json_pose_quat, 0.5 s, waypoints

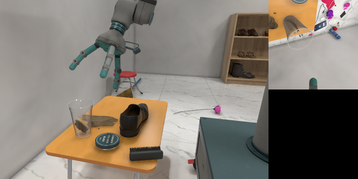R 667 50 548, 25 48 -84, 40 74 54, 184, tips 0 -106 179, 92 53 179, -92 53 179. Camera 377 665 705, 22 -93 -30, -97 -24 1
{"arm": {"position": [0.667, 0.050, 0.548], "rotation": [0.068, 0.233, 0.930, 0.275], "gripper": 0.184, "thumb": [0.000, -0.106, 0.179], "index": [0.092, 0.053, 0.179], "middle": [-0.092, 0.053, 0.179]}}

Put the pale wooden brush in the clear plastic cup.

{"done": true}
